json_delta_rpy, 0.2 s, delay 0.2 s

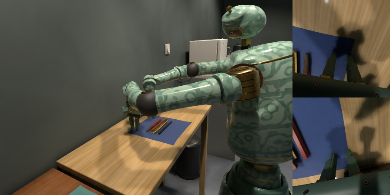R 583 33 13, 1 1 -100, 100 -1 1, 22. L 583 207 13, 0 0 -100, 100 -1 0, 22. Base. Camera 53 897 448, 52 -80 -30, -85 -52 -6

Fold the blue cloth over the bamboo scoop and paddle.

{"right": {"position": {"x": -0.3, "y": 0.2, "z": 0.2}, "grip": 0.06}, "left": {"position": {"x": 0.3, "y": 0.0, "z": 1.0}, "rotation": {"roll": 0.1, "pitch": -0.1, "yaw": 0.0}, "grip": 0.06}}
